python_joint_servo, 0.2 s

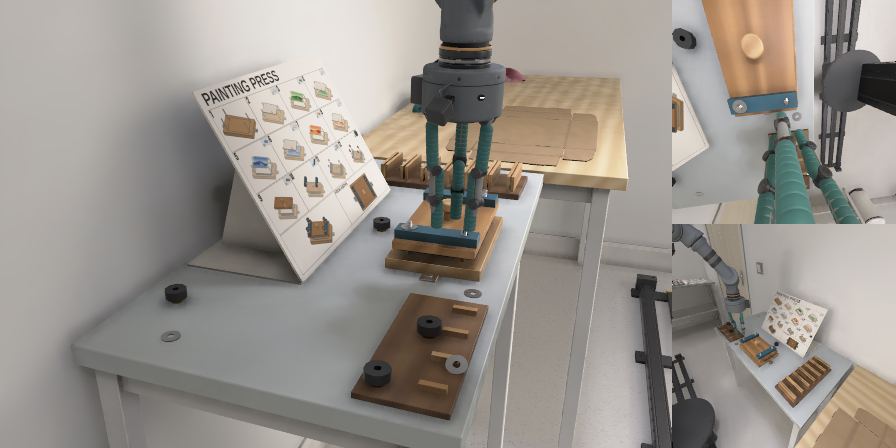R joints -8 26 28 117 -10 41 25, 532 -80 102, 1 0 -100, -81 -59 -1, 34. Torso joints 731. Base. Camera 386 721 416, 34 -86 -37, -93 -36 -2
arm.servo_j([-0.136, 0.452, 0.484, 2.036, -0.172, 0.708, 0.432])
arm.gripper.move(0.034)
torso.move(0.731)
base.move(0.000, 0.000, 0.000)

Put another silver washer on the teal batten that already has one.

arm.servo_j([-0.235, 0.568, 0.493, 2.153, -0.138, 0.572, 0.819])
